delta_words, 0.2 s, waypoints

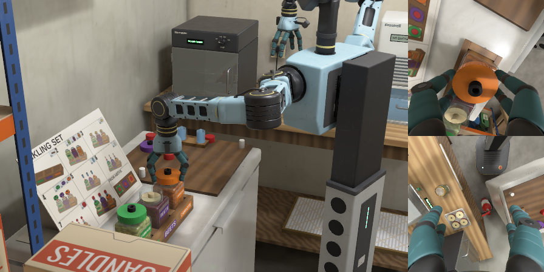R 322 547 2114, 0 100 0, -68 0 -73, 112, tips 19 -66 131, 19 66 131, -19 66 131, -19 -66 131. L -106 765 1485, 0 100 0, 100 0 6, 64, tips 18 39 131, 19 -41 131, -19 -41 131, -19 39 131. Base. Camera 905, 0 40 92, 100 0 0

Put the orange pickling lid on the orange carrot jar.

R left 1 L down 1 cw 3 open 6t500504500i500496500m500496500r500504500 B500500500
